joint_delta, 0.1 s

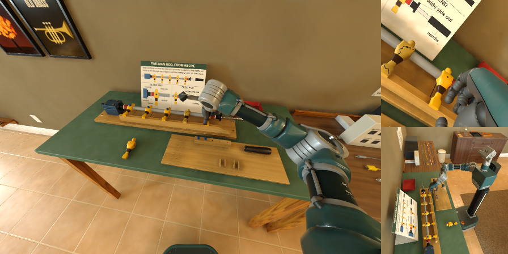R joints 75 35 -67 104 45 -95 69, 600 -83 126, -1 0 -100, 98 -18 -1, 12, tips 18 28 106, 17 66 108, 7 43 74, -10 40 66, -21 39 59. Torso joints 654. Base. Head 0 44. Camera 144 -11 528, 71 0 -70, 0 -100 -1

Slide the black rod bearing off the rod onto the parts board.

R499504502490499511489501t500500500i500500500m500500500r500500500l500500499 B500500500
